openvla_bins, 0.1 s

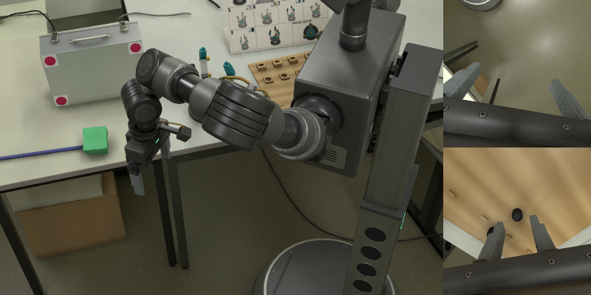R 431 -283 2258, 3 70 72, 28 -69 66, 40. L -155 53 1370, 3 70 71, -42 66 -63, 110. Base. Camera 1494, -3 -70 -71

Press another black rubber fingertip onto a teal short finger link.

128 129 129 128 128 128 93 128 128 128 128 128 128 255 128 128 128
